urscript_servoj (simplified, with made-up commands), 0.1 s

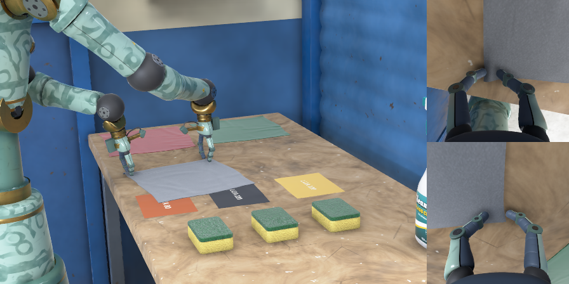R joints 35 30 -33 49 43 -73 -55, 413 -304 871, 1 0 -100, 55 83 0, 21, tips 0 -17 96, 0 15 97. L joints 32 -15 -88 62 22 -71 141, 237 -188 870, 18 -12 -98, -55 -83 0, 12, tips 0 3 96, 0 -19 96. Torso joints 557. Camera -1115 -1172 1417, 84 46 -28, 47 -88 -4
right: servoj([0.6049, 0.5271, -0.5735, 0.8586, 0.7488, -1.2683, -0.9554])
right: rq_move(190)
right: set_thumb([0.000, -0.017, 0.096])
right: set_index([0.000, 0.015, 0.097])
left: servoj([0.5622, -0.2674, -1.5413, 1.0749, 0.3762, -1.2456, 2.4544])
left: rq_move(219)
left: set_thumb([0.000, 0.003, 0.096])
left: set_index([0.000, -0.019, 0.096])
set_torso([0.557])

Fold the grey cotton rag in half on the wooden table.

right: servoj([0.6034, 0.5228, -0.5756, 0.8431, 0.7469, -1.2601, -0.9599])
right: rq_move(236)
right: set_thumb([0.000, -0.016, 0.097])
right: set_index([0.000, 0.010, 0.097])
left: servoj([0.5602, -0.2679, -1.5422, 1.0640, 0.3776, -1.2386, 2.4516])
left: rq_move(226)
left: set_thumb([0.000, 0.000, 0.097])
left: set_index([0.000, -0.019, 0.097])
